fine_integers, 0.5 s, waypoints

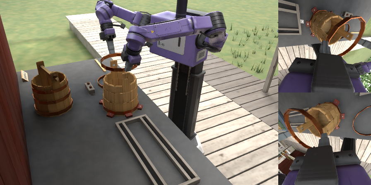R 468 -141 1084, 17 43 -89, -32 -83 -46, 0. L 545 60 1084, -16 -42 -89, -32 -83 45, 0. Base. Camera 1280 807 1595, -63 -58 -52, -68 73 1
46761,-14105,108362,-26277,4851,-1214,0,54525,5992,108422,26359,-4854,-1155,0,0,0,0

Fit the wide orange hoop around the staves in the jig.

46737,-14136,105653,-26226,4870,-1109,0,54170,5306,105723,26217,-4805,-1283,0,0,0,0
